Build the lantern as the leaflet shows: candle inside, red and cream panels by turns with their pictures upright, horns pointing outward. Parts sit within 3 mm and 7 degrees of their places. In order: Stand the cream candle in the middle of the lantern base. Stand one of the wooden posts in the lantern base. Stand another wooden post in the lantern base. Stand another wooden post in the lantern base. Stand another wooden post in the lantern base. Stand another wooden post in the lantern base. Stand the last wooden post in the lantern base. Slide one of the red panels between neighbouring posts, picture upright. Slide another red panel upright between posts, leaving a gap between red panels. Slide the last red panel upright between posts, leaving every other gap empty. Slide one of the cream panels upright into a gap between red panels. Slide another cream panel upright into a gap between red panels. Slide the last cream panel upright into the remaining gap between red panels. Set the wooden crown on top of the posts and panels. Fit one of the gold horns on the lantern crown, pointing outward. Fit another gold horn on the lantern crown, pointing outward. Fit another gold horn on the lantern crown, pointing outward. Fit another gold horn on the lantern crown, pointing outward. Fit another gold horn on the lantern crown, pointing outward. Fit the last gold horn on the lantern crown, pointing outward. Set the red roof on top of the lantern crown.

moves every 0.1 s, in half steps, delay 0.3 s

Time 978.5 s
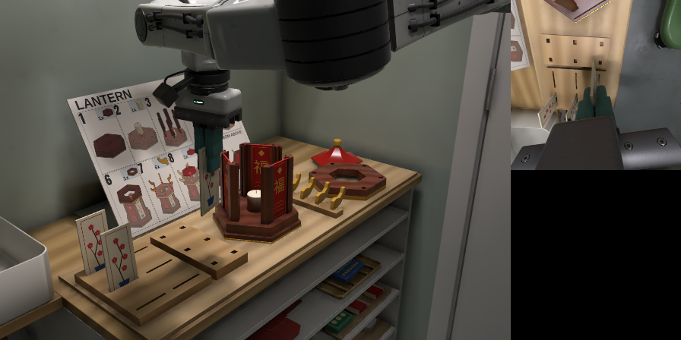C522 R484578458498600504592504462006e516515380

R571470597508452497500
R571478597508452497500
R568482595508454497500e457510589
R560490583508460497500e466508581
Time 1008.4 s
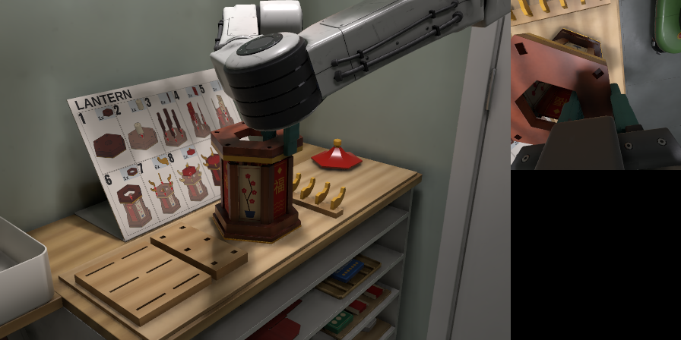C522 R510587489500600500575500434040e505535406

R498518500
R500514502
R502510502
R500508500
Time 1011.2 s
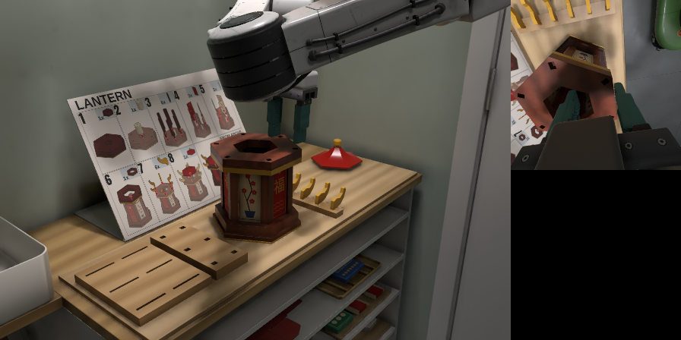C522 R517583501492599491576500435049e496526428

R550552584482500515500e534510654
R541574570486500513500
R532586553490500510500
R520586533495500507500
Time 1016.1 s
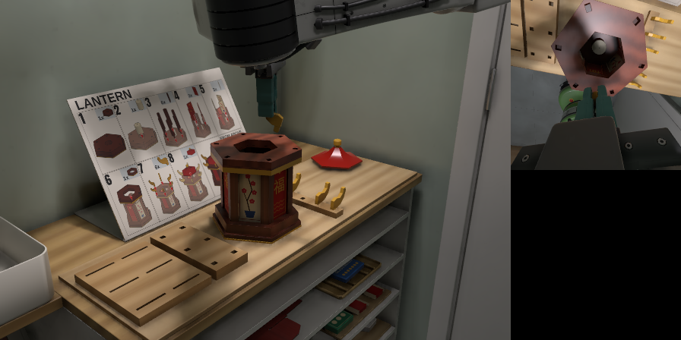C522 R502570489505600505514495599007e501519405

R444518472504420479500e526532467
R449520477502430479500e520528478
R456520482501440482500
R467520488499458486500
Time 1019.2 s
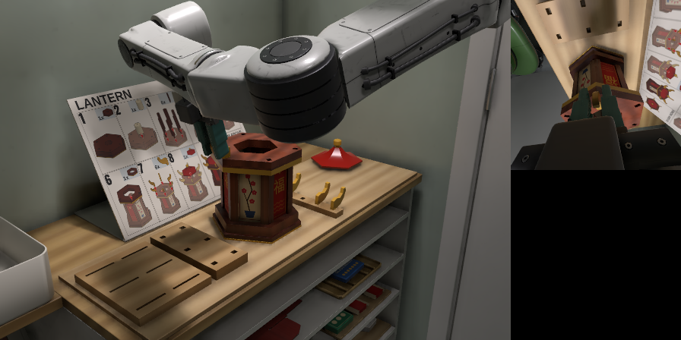C522 R481584479518596521425500566018e511534395

R495462493e493474495
R495446493500504502500e491466494
R500440500499510504500e487464498
R513448518500532510500e480466514
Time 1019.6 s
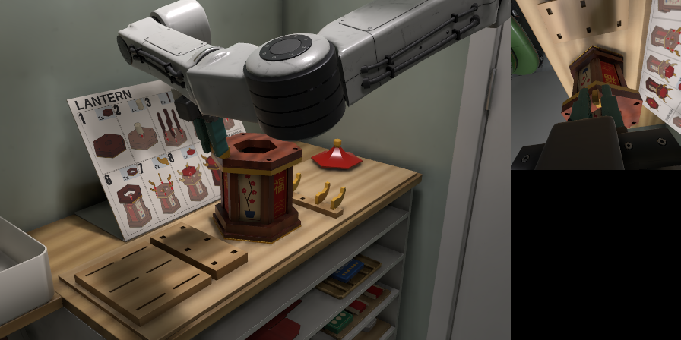C522 R481580478518596521425500566018e510532394

R529462535501556518506e476468525
R539478548502572520500e472472538
R540490552500580522500e472476546
R540502552498582521500e473482552
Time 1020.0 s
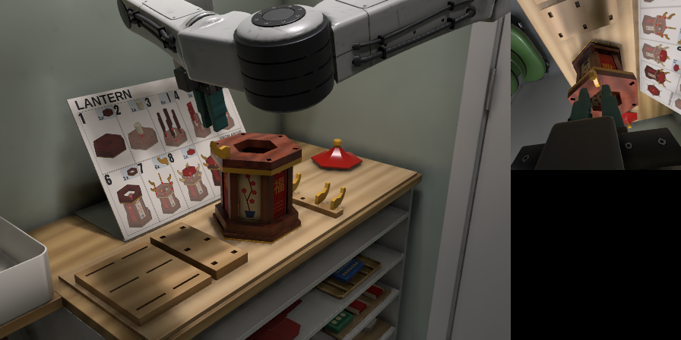C522 R483570482515597517442495581018e506524396

R542508551495582519500e474484556
R542514551495582517500e474482560
R542516551495582515500e476482567
R542518551492580514500e477482575
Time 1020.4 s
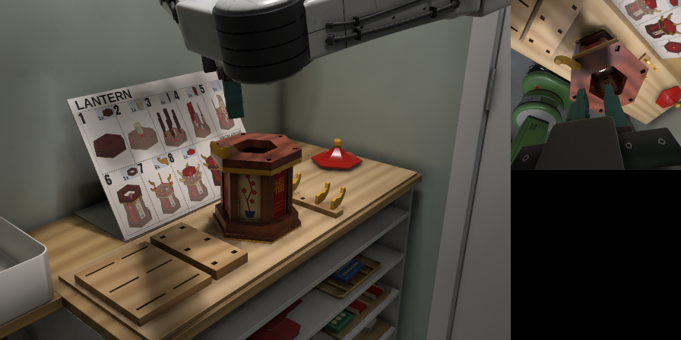C522 R492570493508599508500492600024e500520407

R542522553490580512500
R542524551488582510500
R540528552487582508500
R540532552485580505500e492490589
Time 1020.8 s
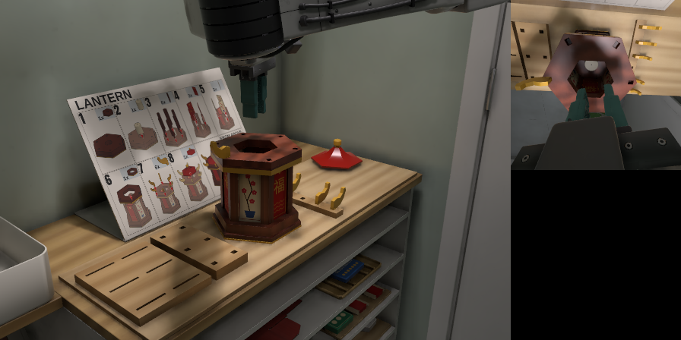C522 R501574504500600500558500582024e495516422

R542534549484580503500e499492592
R542538551482580503500e503496593
R542542551482580501500e510500598
R540548550480578500500e516506597
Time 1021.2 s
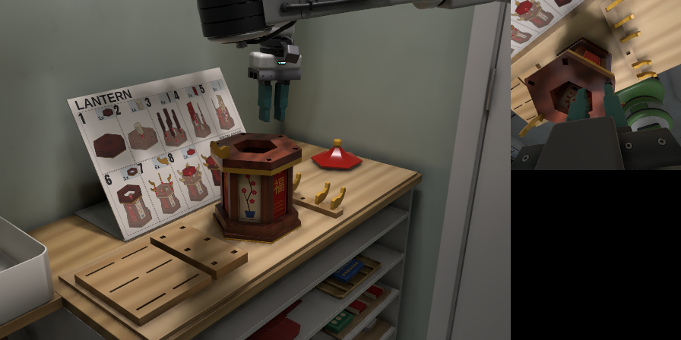C522 R509581516493599491594510533024e493515441

R539554548479576498500e521508594
R539566548479574496500
R535572544479568496500
R528574533483554497500
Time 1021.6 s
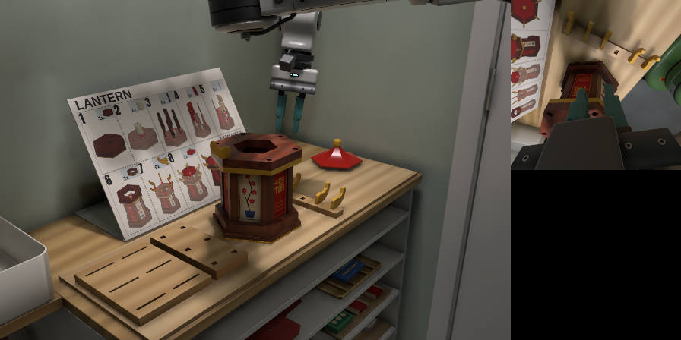C522 R518591527485597482596510474024e496516463

R520570523489538498500
R511556514494520499500
R503540506498508498500
R502520502
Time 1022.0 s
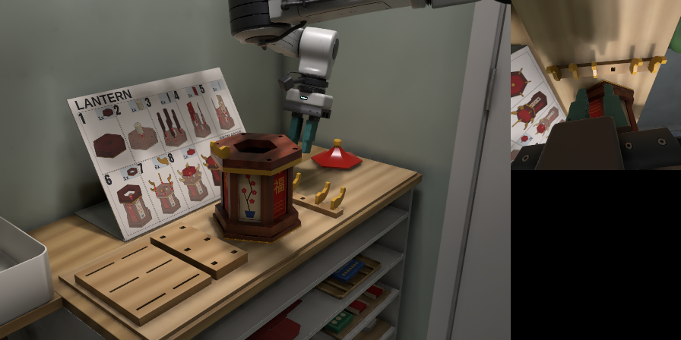C522 R523607534480595477578501437024e502523478

hold
hold
hold
hold
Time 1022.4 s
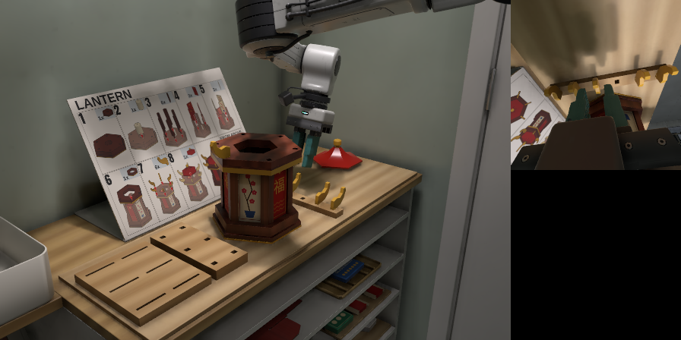C522 R524613535480595476575500434024e504526479

hold
R495512497498500502500e503500506
R493526493e505508505
R492536491e504516499
R492538491
R492534491
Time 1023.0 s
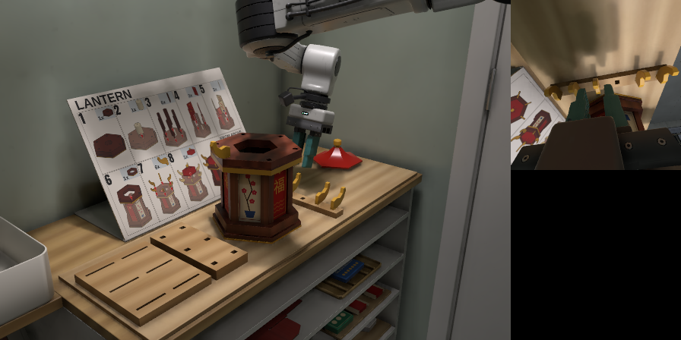C522 R523614535479595476575500434024e504527480

R495526493500500500476
R497514496
R500506498
hold
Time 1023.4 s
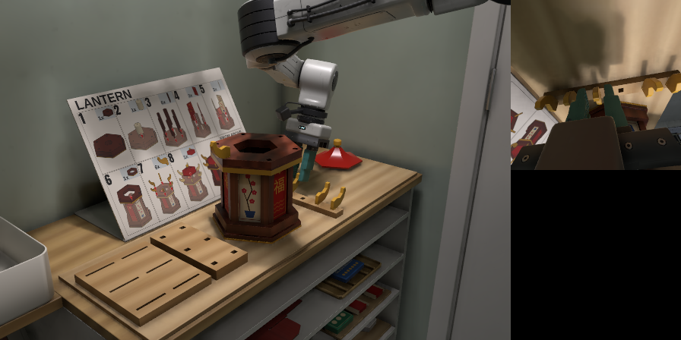C522 R522622533479595476575500434024e505531479

hold
hold
hold
hold
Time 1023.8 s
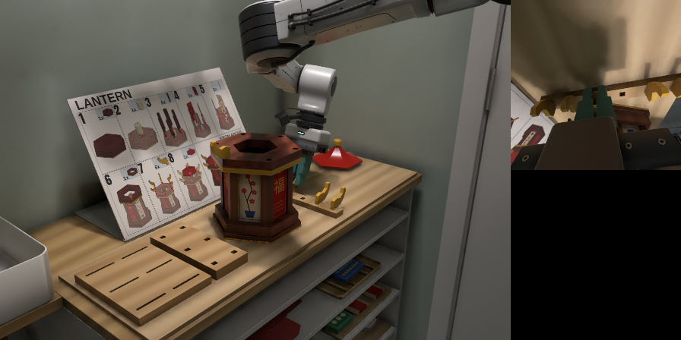C522 R522623533479595476575500434008e505531479

R500498500
R500484500
R500468498
R498454498500498500500
R498442500
R496422499500494500500e482452491
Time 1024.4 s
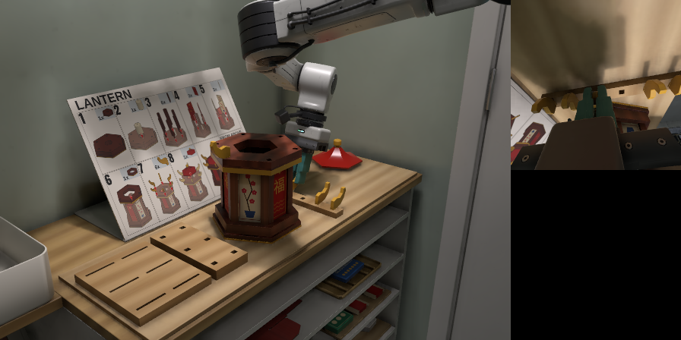C522 R521620532479595476576500434007e504529478

R493404495502490502500e479444486
R484392491506482501500e474440470
R477388484508470501500e472438456
R465392478510456500500
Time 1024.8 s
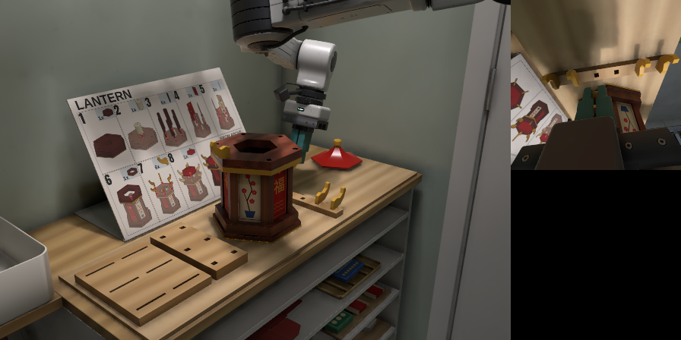C522 R520604532479595476578502438007e501520475

R456402473512446500500
R446420469514436499500
R441438466516430499500e482480424
R439458464514426497500e487488427
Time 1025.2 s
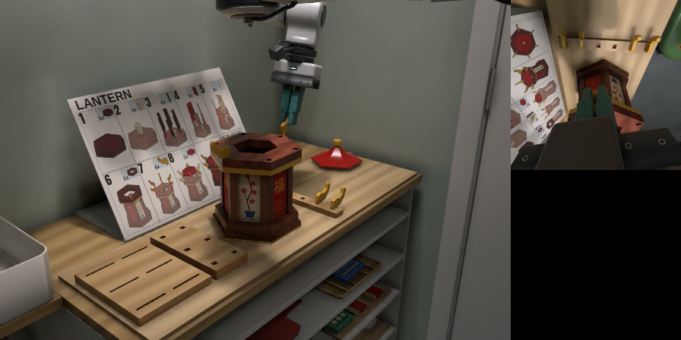C522 R513581528485597479593506464007e495509464

R437470465512422498500e491500428
R437482465509422496500e494508436
R436492463507422495500e497510440
R436502463505420495500e500518445
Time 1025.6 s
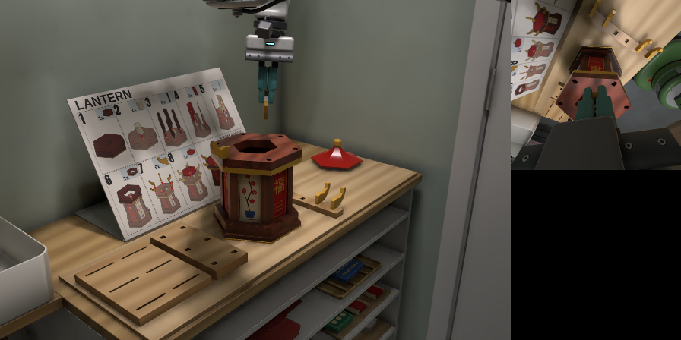C522 R501571520497599484598506519007e492506448

R436508463503422493500e502522455
R439516464501424492500e503522461
R441520466499426492500e504522467
R448524469497436492500e504520477
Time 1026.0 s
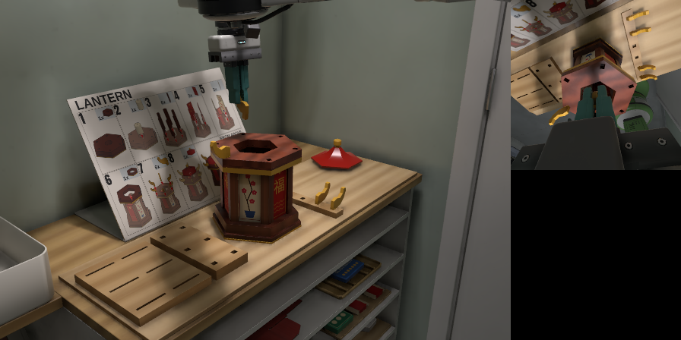C522 R487571512509599490571501571007e492510436

R457524475497448494500
R470524483497462496500
R482520489497476496500
R491512496
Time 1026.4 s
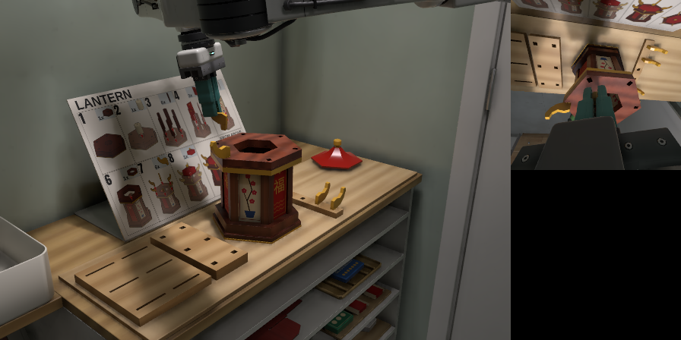C522 R476575505518598495530499595007e493514430

R498504498500498500500
hold
hold
R500506502
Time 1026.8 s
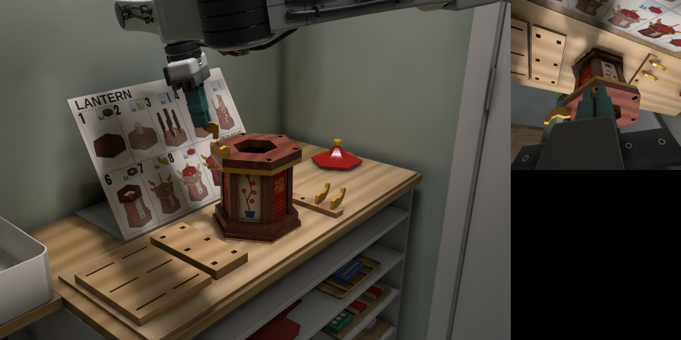C522 R473578503520598496519500598007e494517430

R500512502
R500514500
R500514500
R500514500
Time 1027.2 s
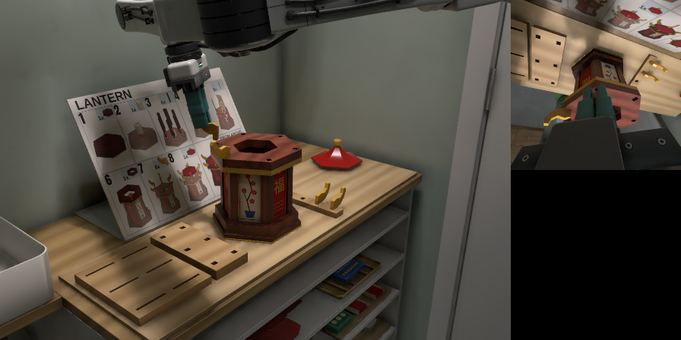C522 R473580504520598496519500598007e494517430

R500512500
R500510498
R500510498
R500506500
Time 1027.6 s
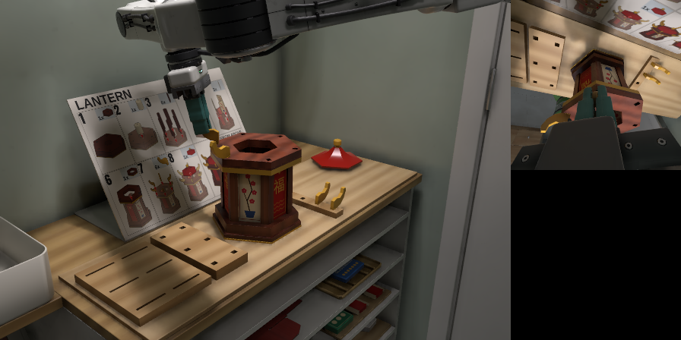C522 R473583504520598496519500598007e494519431

hold
hold
hold
R500502500500500500511
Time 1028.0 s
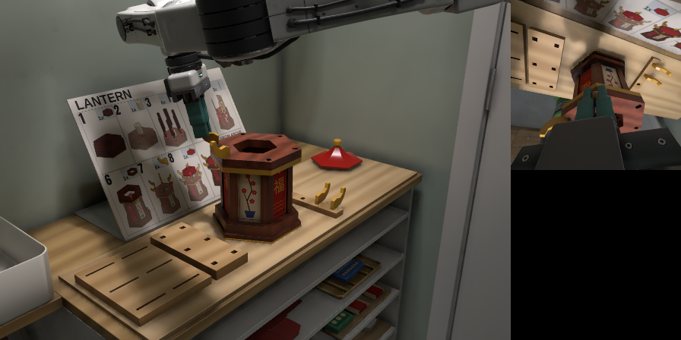C522 R473584504521598496519500598007e494520431

hold
hold
hold
hold
R502500500500500502500
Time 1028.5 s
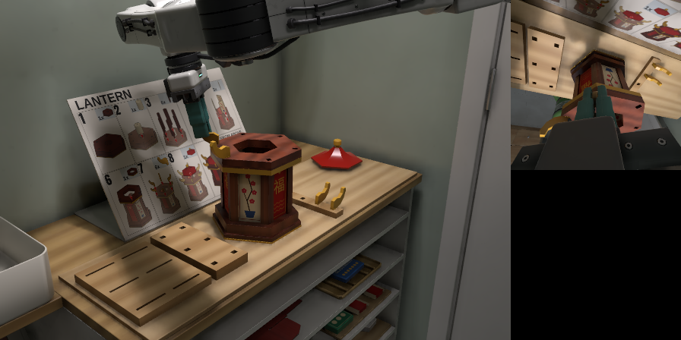C522 R473584504521598496519500598007e494520431

hold
R500498500
hold
hold
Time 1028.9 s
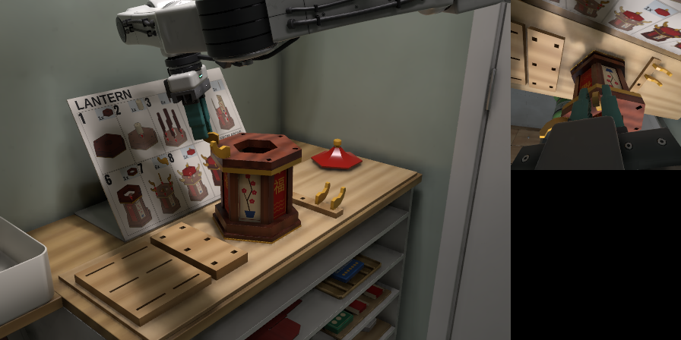C522 R473584503520598496519500598018e494520430

R496482501
R494462501
R499446504500506500500e496466499
R511444506500516502506e494462501
R539458511503538506500e496474501
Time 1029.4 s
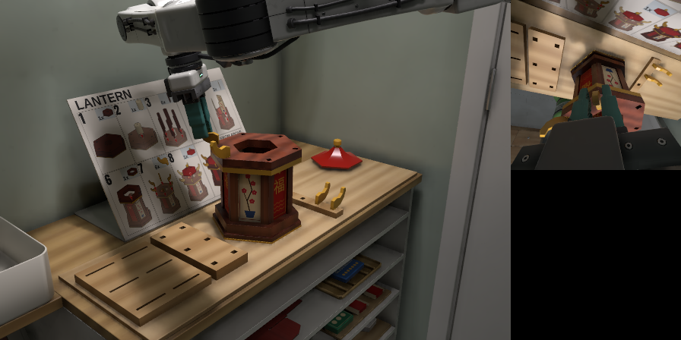C522 R472582504520598496519500598018e494518431

R566480516504560509500e498484500
R583498521504572509500e498490511
R589508522501576508500e498494521
R589516522499578506500e498494531
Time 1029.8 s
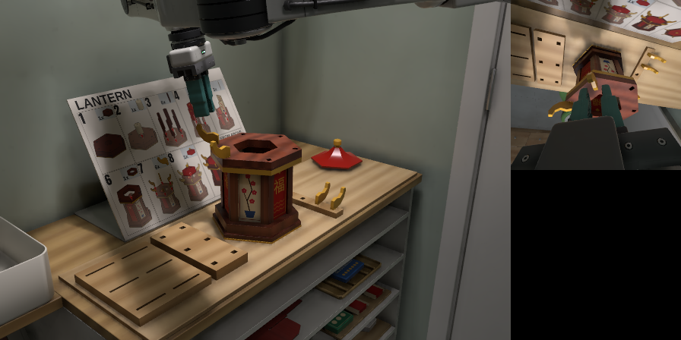C522 R478572506516598494539499592021e493512431

R587522521497578507500
R587526521495578505500
R589532520492578503500
R588538523490576502500e504506568
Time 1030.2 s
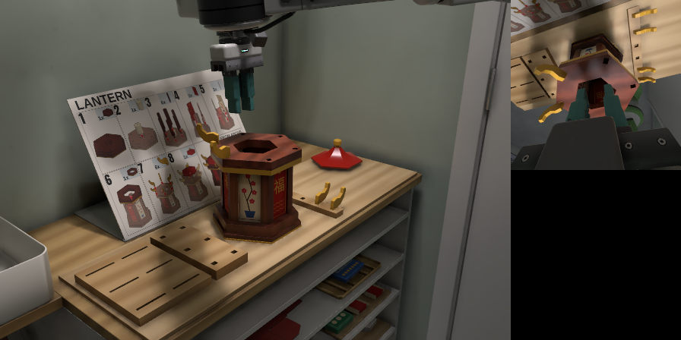C522 R496574511505599488582503557024e493511436

R585544521488574502500e508506578
R585550521486574501500e513514583
R583558519486572501500e520522588
R577570519486566499500e526526587
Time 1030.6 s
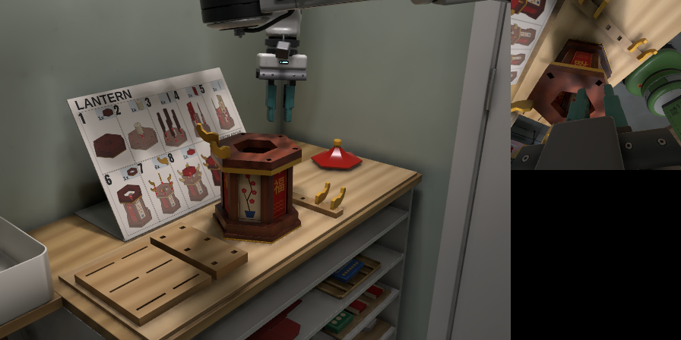C522 R515582516493598482600507502024e493512451

R570578518484560499500e532536584
R555580512487546498500e532544565
R538576507492530499500e529542546
R517560505496516501500
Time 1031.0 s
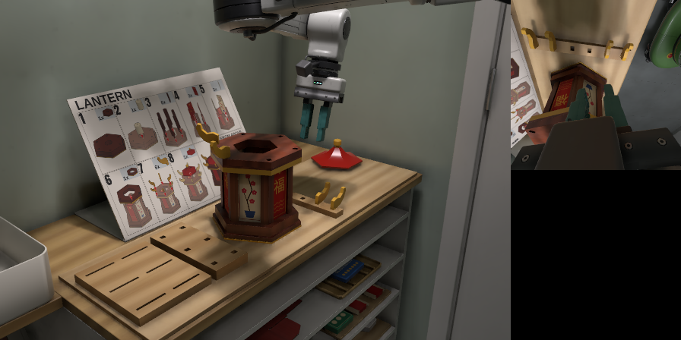C522 R532596520483596478587504451024e498518470

R509542502
R502522500
R500506500500500498500
hold
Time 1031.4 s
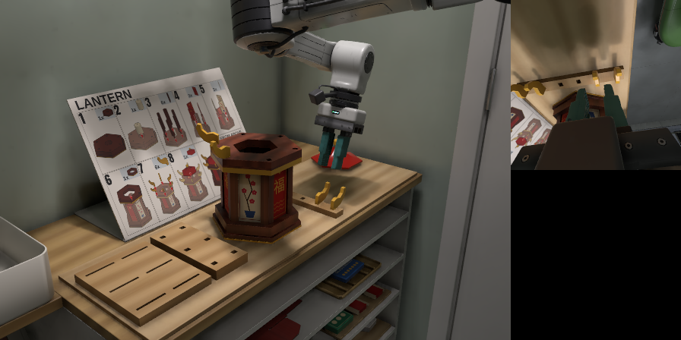C522 R539611522478595476576500434024e503526477

R500498500500500500500
hold
hold
hold
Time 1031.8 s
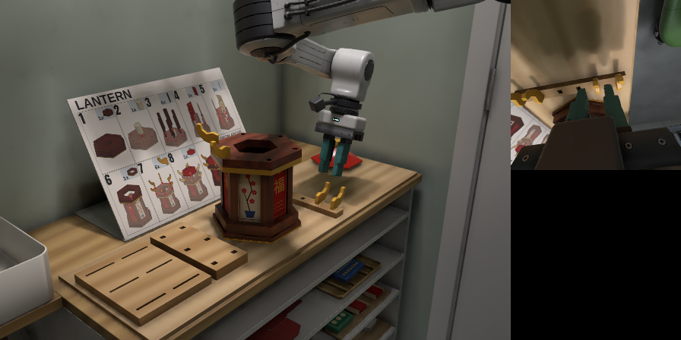C522 R539612522479595476575500434024e503527477

R500500498
hold
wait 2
R497512496
R495526493
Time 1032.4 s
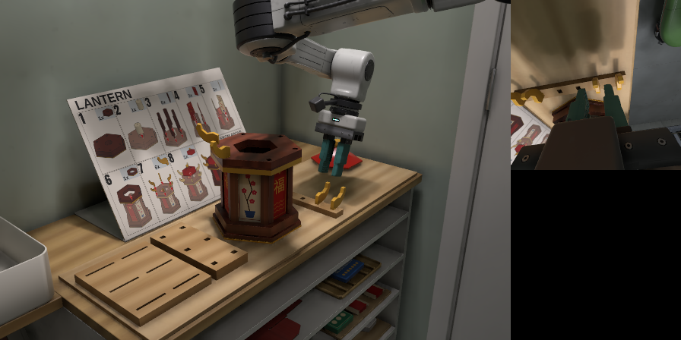C522 R539613522479595476575500434024e503527477

R492536491
R492538491
R492534491
R495524493
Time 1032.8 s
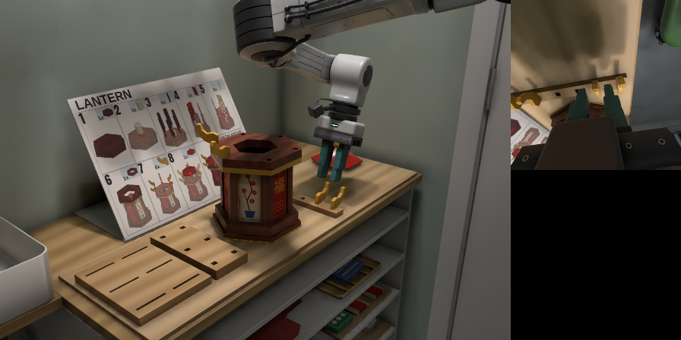C522 R538617521479595476575500434024e503529475

R497512496e500514490
Re503526483
R500500500500500500476e504534477
Re503524485
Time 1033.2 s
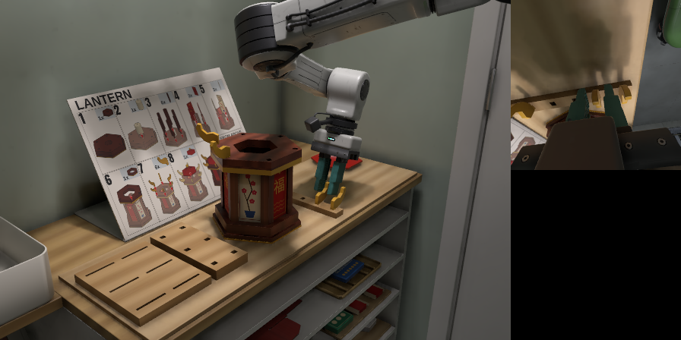C522 R537623519479595476575500434024e504533474

R500502500
Re499492504
hold
hold
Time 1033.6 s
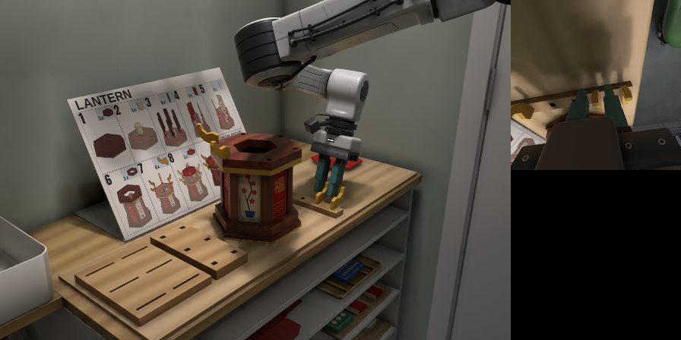C522 R537623519479595476575500434024e505538471

hold
hold
hold
R500490500
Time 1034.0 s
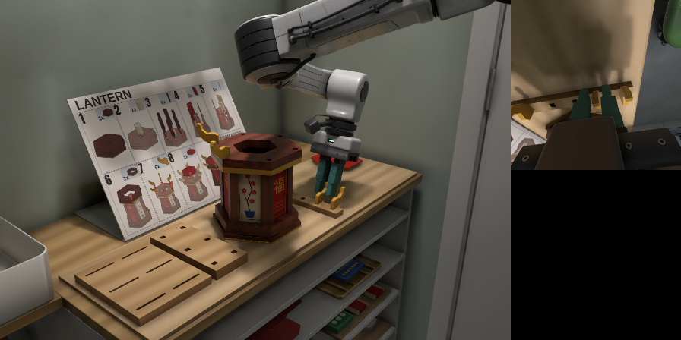C522 R537623519479595476575500434009e504537471

R500474500
R500456500
R500442498500502500500
R495422493500508498500
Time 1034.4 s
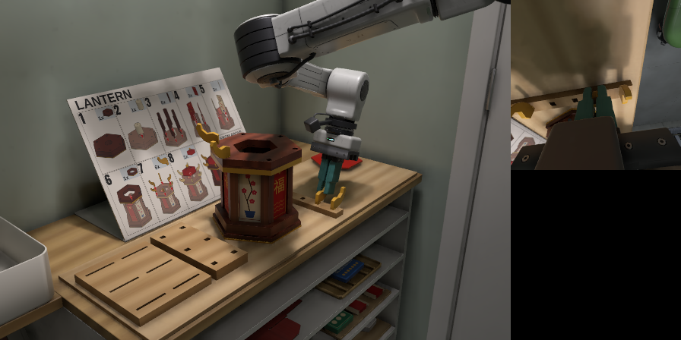C522 R537621519479595476575500434007e504535471

R492402487499514496500e472438481
R486390478501528492500e467424465
R478388467500542488500e466416445
R470396457499556484500
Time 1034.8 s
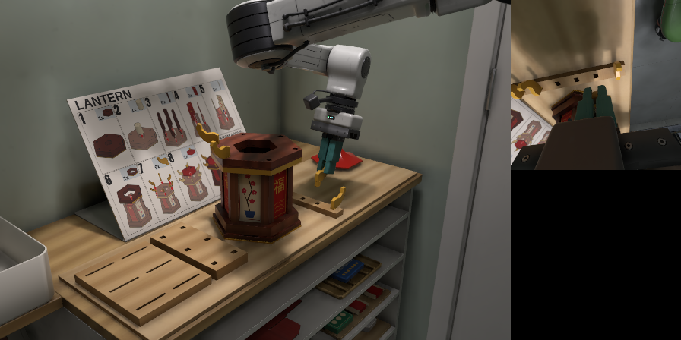C522 R536604518479595477571499430007e500526468

R464412450499568484500
R461430444501576484500e480460380
R461444440501578486500e493516363
R458458439504580487500e508542354
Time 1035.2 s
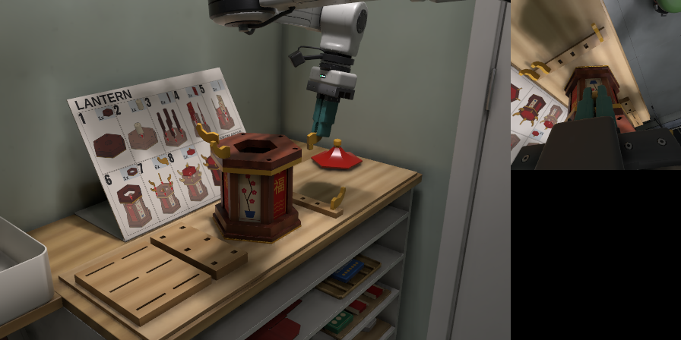C522 R530583509482597486538494408007e493509452

R456468439504584491500e519532358
R456478439505584495500e528516365
R459488440506582497500e537510369
R461496442508580499500e548512375
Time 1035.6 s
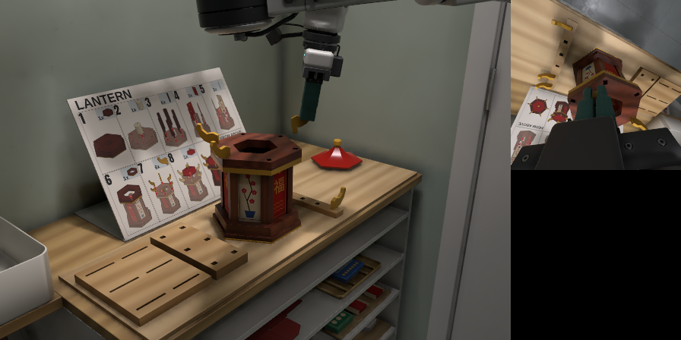C522 R521572496486599499478496402007e495513422

R461504442508580501500e557516380
R461512444509576502500e560508395
R467520451507566505500e553494413
R475526462507552505500e543490437
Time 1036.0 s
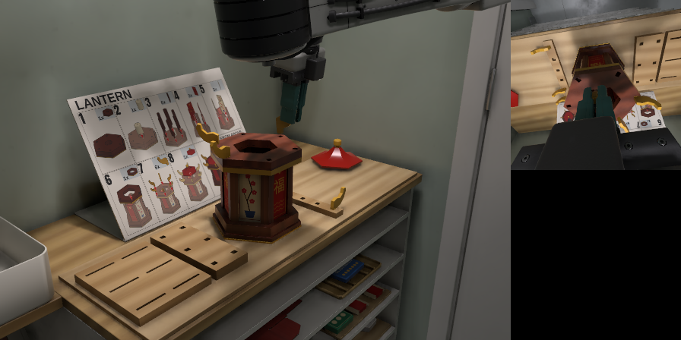C522 R513571483490599511427500432007e505515395

R484530477505534503500e529500460
R492524487502518502500
R497512496
hold
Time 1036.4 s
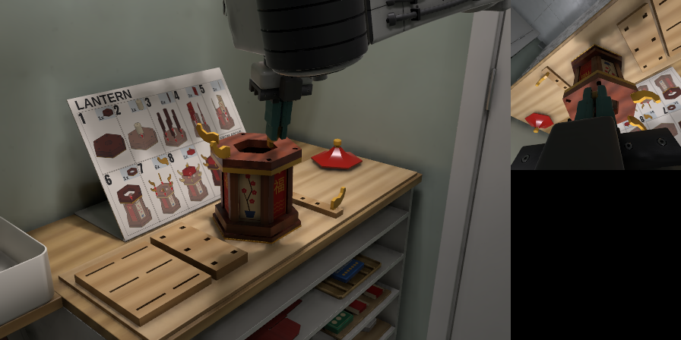C522 R507577475493598519407500465007e515515381

hold
R502506500
R502512500
R502514500
R500514500
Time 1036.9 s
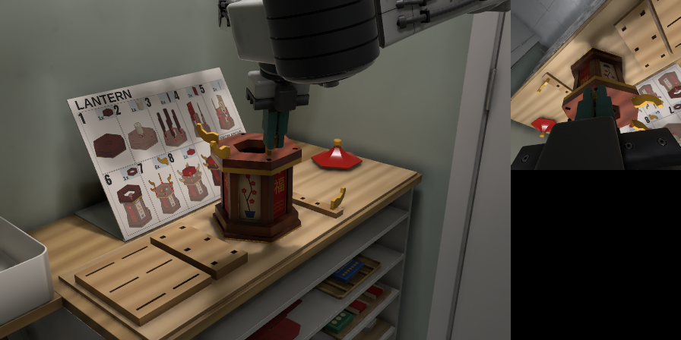C522 R507579474493598520406500467007e516516380

R500514500
R500512500
R500510500
R500510500
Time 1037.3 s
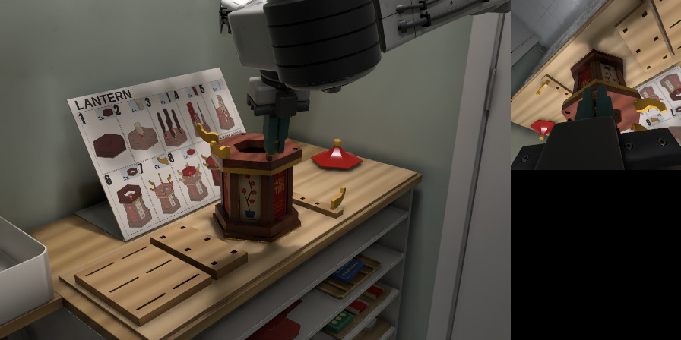C522 R507582474493598520405500467007e516518380

hold
hold
hold
hold
